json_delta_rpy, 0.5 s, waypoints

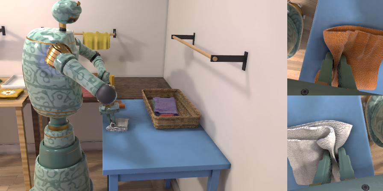R 326 -130 22, 19 -1 -98, -98 10 -19, 14. L 325 195 22, 19 1 -98, 98 9 19, 11. Base. Camera 247 -1609 715, 16 93 -33, 99 -16 4

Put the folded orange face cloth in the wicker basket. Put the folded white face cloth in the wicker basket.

{"right": {"position": {"x": 3.1, "y": -0.3, "z": -1.4}, "rotation": {"roll": 0.0, "pitch": -0.1, "yaw": -0.1}, "grip": 0.06}, "left": {"position": {"x": 2.6, "y": 1.0, "z": -2.8}, "rotation": {"roll": -0.2, "pitch": 0.3, "yaw": 0.0}, "grip": 0.05}, "base": {"forward": 0.1, "left": 0.2, "turn_left": 0.0}}
